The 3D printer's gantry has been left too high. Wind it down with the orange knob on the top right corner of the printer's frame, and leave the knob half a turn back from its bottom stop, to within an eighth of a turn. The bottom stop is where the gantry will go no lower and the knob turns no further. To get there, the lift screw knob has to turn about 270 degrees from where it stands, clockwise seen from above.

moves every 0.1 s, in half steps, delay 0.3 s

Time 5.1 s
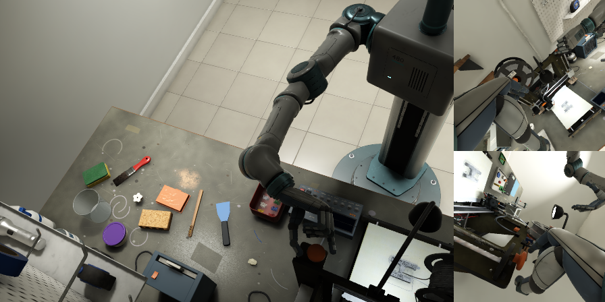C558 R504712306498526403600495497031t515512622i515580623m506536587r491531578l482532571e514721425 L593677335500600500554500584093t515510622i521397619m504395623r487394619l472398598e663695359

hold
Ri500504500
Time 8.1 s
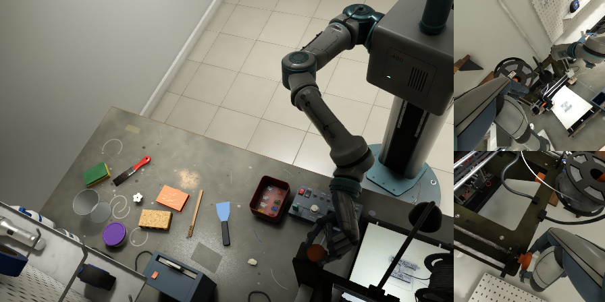C558 R503713305417526451549495413010t513525622i516568622m507533570r492529564l483531557e508718431 L593677335500600500554500584093t515510622i521397619m504395623r487394619l472398598e663695359

R516504493500520500500
R516504495502512500500
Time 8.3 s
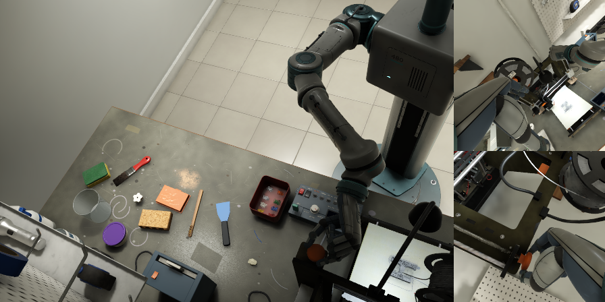C558 R503713305411526462538494408011t513525622i516568623m507533570r492529564l483531557e514715427 L593677335500600500554500584093t515510622i521397619m504395623r487394619l472398598e663695359

hold
hold
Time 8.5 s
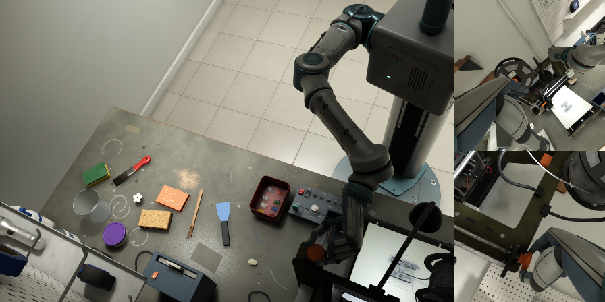C558 R503713305409526467532494406011t513525622i516568623m507533570r492529564l483531557e516714426 L593677335500600500554500584093t515510622i521397619m504395623r487394619l472398598e663695359

hold
R512504497t504514496i501490498
